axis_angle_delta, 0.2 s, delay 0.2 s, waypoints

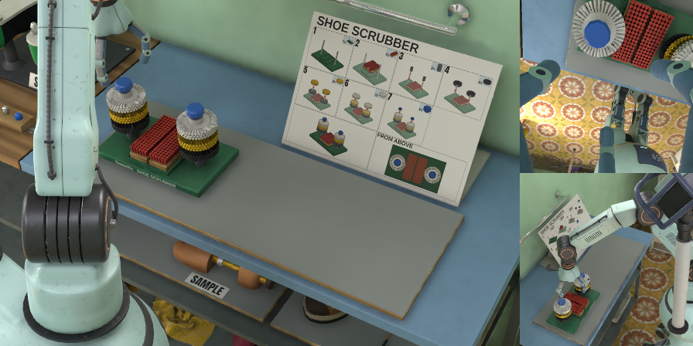R 367 378 268, 1 1 -100, -2 -100 -1, 99, tips 0 -58 147, 50 27 147, -49 29 147. Base. Camera -464 -836 1274, 52 52 -68, 68 -73 -4

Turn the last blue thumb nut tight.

position: -3.0 -3.0 2.4; rotation: -0.66 0.75 -0.05 0.4; gripper: 10.3; thumb: 0.0 -0.1 0.0; index: 0.2 0.3 0.0; middle: -0.2 0.1 0.0
base: -0.1 0.0 0.0
